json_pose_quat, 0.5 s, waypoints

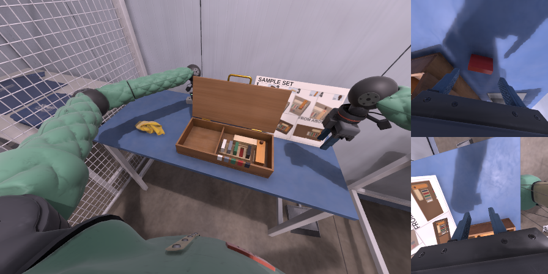R 566 -364 179, 0 0 -100, -99 11 0, 40. L 836 161 74, -27 -38 -88, 81 -59 0, 88. Base. Head 12 48. Camera 140 14 590, 65 14 -74, 20 -98 0
{"right": {"position": [0.566, -0.364, 0.179], "rotation": [0.001, 0.666, -0.746, 0.000], "gripper": 0.040}, "left": {"position": [0.836, 0.161, 0.074], "rotation": [0.111, 0.864, 0.442, -0.214], "gripper": 0.088}, "base": [0.000, 0.000, 0.000], "head": [0.202, 0.830]}

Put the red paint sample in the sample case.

{"left": {"position": [0.836, 0.161, 0.041], "rotation": [0.111, 0.862, 0.446, -0.214]}}
